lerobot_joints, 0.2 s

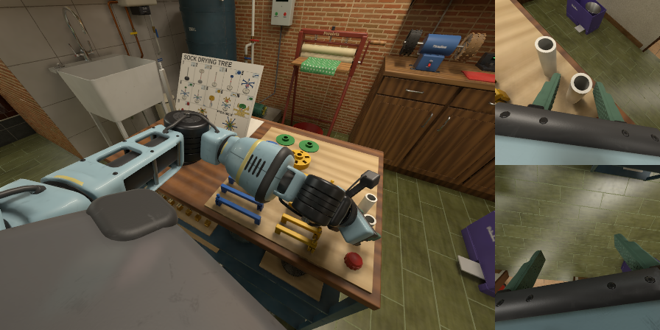R joints 152 80 -92 119 -69 113 -77, 366 -404 1082, 1 1 -100, 86 51 1, 110. L joints 108 28 -94 114 -145 54 61, 534 -32 886, 57 -52 -64, -67 -75 1, 53. Torso joints 380. Base. Head 39 44. Camera 188 52 1286, 56 46 -69, 63 -78 0
{"right_j1.pos": 151.7, "right_j2.pos": 79.9, "right_j3.pos": -91.6, "right_j4.pos": 118.8, "right_j5.pos": -69.1, "right_j6.pos": 113.0, "right_j7.pos": -77.2, "right_grip.pos": 100, "left_j1.pos": 107.7, "left_j2.pos": 27.6, "left_j3.pos": -93.8, "left_j4.pos": 114.0, "left_j5.pos": -145.2, "left_j6.pos": 54.0, "left_j7.pos": 61.4, "left_grip.pos": 48, "t1.pos": 379.5, "forward.pos": 0.0, "left.pos": 0.0, "turn_left.pos": 0.0, "pan.pos": 39.1, "tilt.pos": 43.6}

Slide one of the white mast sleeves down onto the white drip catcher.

{"right_j1.pos": 151.7, "right_j2.pos": 79.9, "right_j3.pos": -91.6, "right_j4.pos": 118.8, "right_j5.pos": -69.1, "right_j6.pos": 113.0, "right_j7.pos": -77.2, "right_grip.pos": 100, "left_j1.pos": 107.7, "left_j2.pos": 27.6, "left_j3.pos": -93.8, "left_j4.pos": 114.0, "left_j5.pos": -145.2, "left_j6.pos": 54.0, "left_j7.pos": 61.4, "left_grip.pos": 13, "t1.pos": 379.5, "forward.pos": 0.0, "left.pos": 0.0, "turn_left.pos": 0.0, "pan.pos": 39.0, "tilt.pos": 43.5}
